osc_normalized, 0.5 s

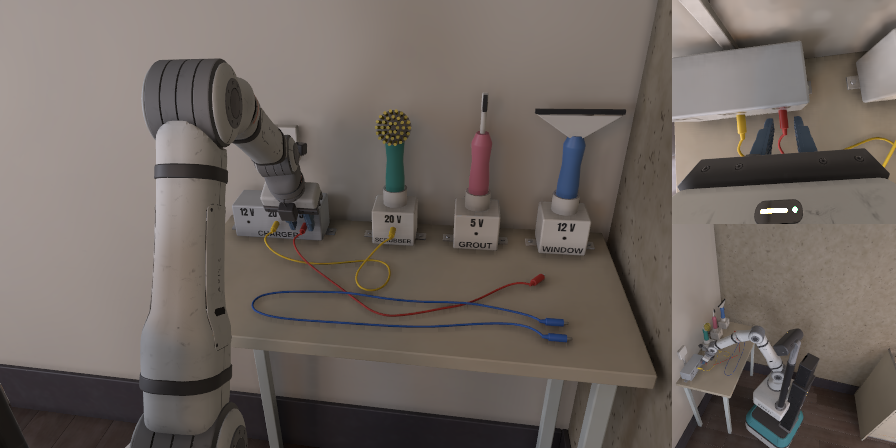R 613 259 57, 43 16 -89, 35 -94 0, 28. Base. Camera -194 -415 648, 70 51 -49, 56 -83 -6

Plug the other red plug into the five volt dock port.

[0.051, -0.562, 0.105, 0.004, -0.003, -0.288, 0.49, 0.000, 0.000, 0.000]
